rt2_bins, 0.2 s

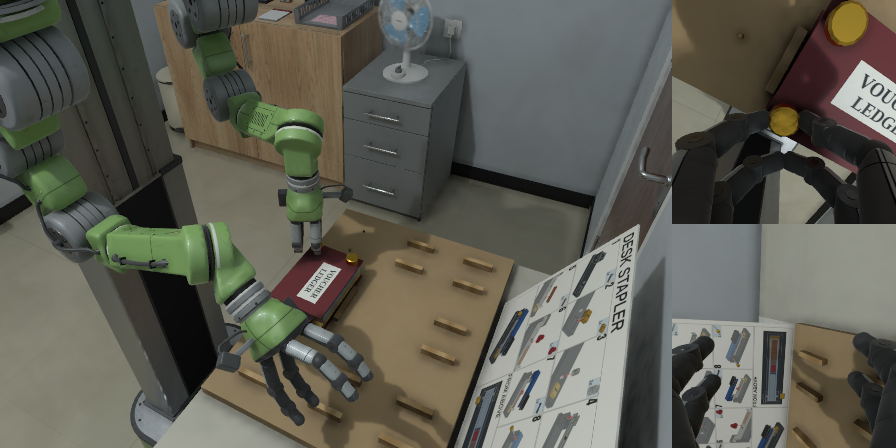R 548 -241 1019, 81 -14 -57, -58 -10 -81, 114, tips 18 -65 147, 18 65 147, -18 65 147, -18 -65 146. L 321 72 943, 0 0 -100, 49 -87 0, 19, tips 19 17 146, 18 -18 146, -18 -5 142, -18 6 142. Base. Camera 744 -540 1619, -39 66 -64, 87 49 -3

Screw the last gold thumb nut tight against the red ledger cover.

0 128 128 128 128 128 128 25 128 128 128 128 128 128 128 128 128 128 128 128 128 129 128 129 127 118 247 128 128 128 128 128 128 128 128 128 128 128 128 128 128 128
